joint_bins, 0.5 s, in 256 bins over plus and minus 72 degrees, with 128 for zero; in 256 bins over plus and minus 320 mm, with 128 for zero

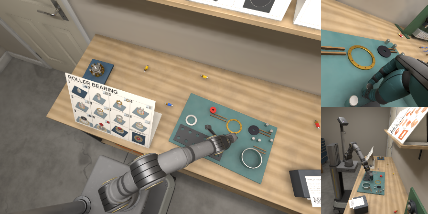R joints 43 31 -2 100 7 11 9, 454 -358 912, 15 10 -98, 55 -83 0, 3, tips 13 27 105, 14 49 106, 5 37 56. Torso joints 544. Base. Camera 167 -188 1871, 32 17 -93, 35 -93 -5

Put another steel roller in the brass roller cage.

101 115 101 123 116 149 158 0 128 128 128 128 128 128 128 128 128 128 128 128 128
